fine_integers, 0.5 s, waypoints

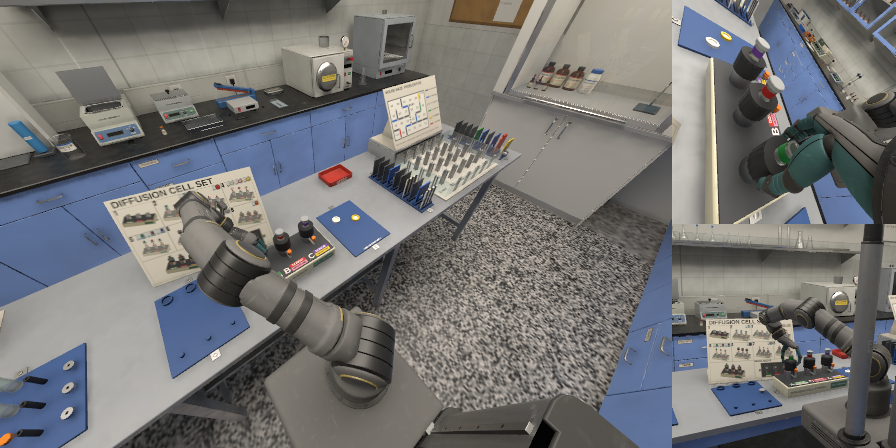R 487 58 124, 0 0 -100, -76 -65 0, 54, tips 13 6 105, 18 73 106, 3 72 106. Base. Camera 3 110 697, 54 -42 -73, -61 -79 0
48716,5802,12379,28487,-13141,23,5431,1262,560,10460,1816,7279,10559,323,7225,10561,0,0,0

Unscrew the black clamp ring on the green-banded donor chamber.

48623,5857,12471,30996,-4944,42,3467,1268,1141,10460,1814,7002,10560,301,6909,10482,19,-10,0
